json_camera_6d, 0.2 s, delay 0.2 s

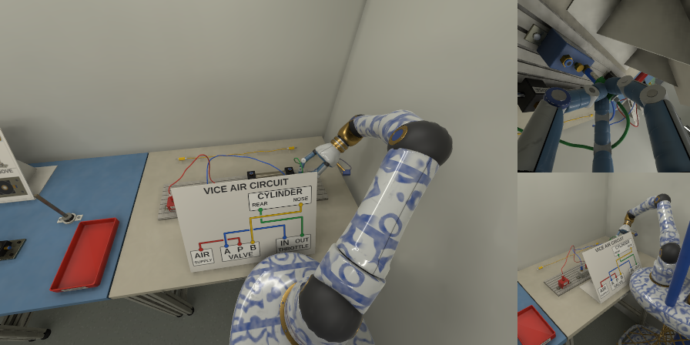R 168 14 769, -67 68 30, -59 -26 -76, 1, tips 0 -4 143, 10 4 145, -11 4 145. Base. Head -8 50. Camera 735, 0 -64 -77
{"arm": {"position": [0.168, 0.014, 0.769], "rotation": [0.439, 0.689, -0.576, -0.594, -0.259, -0.762], "gripper": 0.001, "thumb": [0.000, -0.004, 0.143], "index": [0.010, 0.004, 0.145], "middle": [-0.011, 0.004, 0.145]}, "base": [0.000, 0.000, 0.000], "head": [-0.140, 0.871]}

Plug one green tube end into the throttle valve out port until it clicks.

{"arm": {"position": [0.171, 0.019, 0.795], "rotation": [0.441, 0.693, -0.571, -0.610, -0.236, -0.757], "gripper": 0.000, "thumb": [0.000, 0.005, 0.138], "index": [-0.008, -0.004, 0.133], "middle": [0.008, -0.004, 0.133]}, "base": [0.000, 0.000, 0.000], "head": [-0.140, 0.870]}
